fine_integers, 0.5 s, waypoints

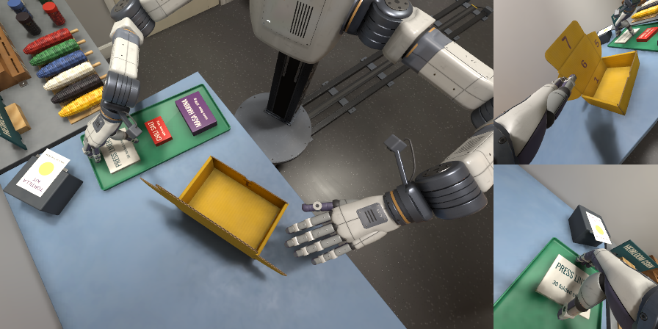R 655 -254 829, 0 0 -100, 89 -46 0, 96, tips 15 -12 123, 21 106 124, 4 106 125, -12 107 122, -28 103 103. L 566 338 993, 13 -11 -99, -76 63 -17, 30, tips 56 -104 75, 27 -143 97, 4 -153 102, -17 -145 97, -40 -123 85. Base. Camera 736 211 1537, -33 -15 -93, -53 85 5
65460,-25375,82853,-26830,-16342,41,9600,1511,-1228,12278,2127,10573,12422,370,10632,12540,-1241,10686,12184,-2770,10311,10293,56555,33796,99317,-13037,27700,-2349,2953,5572,-10357,7461,2661,-14325,9690,398,-15295,10202,-1747,-14481,9733,-3992,-12279,8526,0,0,0

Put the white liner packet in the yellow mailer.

65465,-25343,81903,-26834,-16336,22,7362,1512,-348,12478,2118,9525,12596,424,9715,12540,-1237,9512,12189,-2770,9311,10793,56563,33812,99339,-13036,27699,-2350,2910,5548,-10364,7465,2653,-14340,9673,404,-15235,10257,-1731,-14514,9765,-4000,-12264,8546,-7,0,4
